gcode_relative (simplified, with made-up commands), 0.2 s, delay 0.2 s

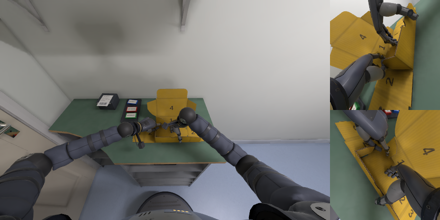R 457 -82 882, -29 -12 -95, 88 37 -31, 83, tips 15 -2 124, 21 97 125, 4 96 125, -13 96 122, -27 97 106. L 519 58 858, 29 -11 -95, -53 80 -26, 0, tips 33 -78 95, 29 -111 121, 6 -40 64, -10 -38 59, -22 -37 54. Base. Head -2 47. Camera 125 -2 1463, 68 -3 -73, -4 -100 0

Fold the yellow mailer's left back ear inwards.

T1 G91 G1 X0.0 Y0.0 Z0.0 A0.0 B0.0 C0.0 S88.5
T2 G91 G1 X-7.6 Y11.5 Z1.7 A-0.1 B-0.2 C-1.8 S0.0
T2 M100 (index) 0.4 1.4 0.2
